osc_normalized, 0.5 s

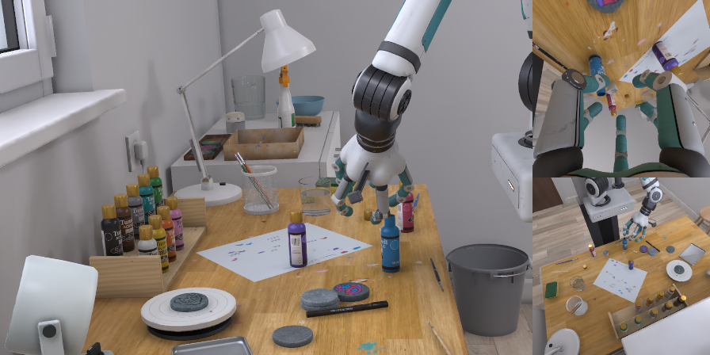R 397 80 893, 11 -58 -81, 31 -75 58, 66, tips 0 -41 146, 38 -12 147, 24 33 147, -24 33 147, -39 -13 147. Camera 376 1409 1268, 14 -96 -24, -99 -13 -6

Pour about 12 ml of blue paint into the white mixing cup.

[-0.219, -0.149, 0.042, -0.089, -0.168, -0.204, 0.17, 0.000, 0.000, 0.000, 0.000, 0.000, 0.000, 0.000, 0.000, 0.000, 0.000, 0.000, 0.000, 0.000, 0.000, 0.000]
